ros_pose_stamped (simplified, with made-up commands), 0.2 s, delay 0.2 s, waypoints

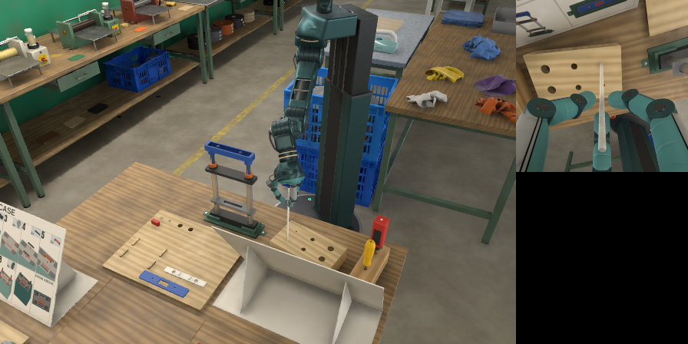R 424 522 254, 0 -1 -100, -11 -99 1, 17, tips 0 -17 153, 15 8 152, -14 8 153. Base. Camera 923 1508 1166, -30 -75 -59, -92 38 -2
pose: {position: {x: 0.4236, y: 0.5217, z: 0.2538}, orientation: {x: 0.999, y: -0.053, z: 0.000, w: 0.003}}
gripper: {position: 0.0171}
thumb: {thumb_x: 0.0000, thumb_y: -0.0170, thumb_z: 0.1526}
index: {index_x: 0.0146, index_y: 0.0084, index_z: 0.1522}
middle: {middle_x: -0.0144, middle_y: 0.0083, middle_z: 0.1525}
base: {forward: 0.0000, left: 0.0000, turn_left: 0.000}

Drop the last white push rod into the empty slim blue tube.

pose: {position: {x: 0.4229, y: 0.5220, z: 0.2128}, orientation: {x: 0.998, y: -0.056, z: -0.001, w: -0.001}}
gripper: {position: 0.0173}
thumb: {thumb_x: 0.0000, thumb_y: -0.0166, thumb_z: 0.1528}
index: {index_x: 0.0148, index_y: 0.0089, index_z: 0.1523}
middle: {middle_x: -0.0145, middle_y: 0.0088, middle_z: 0.1527}
base: {forward: -0.0013, left: 0.0000, turn_left: 0.000}
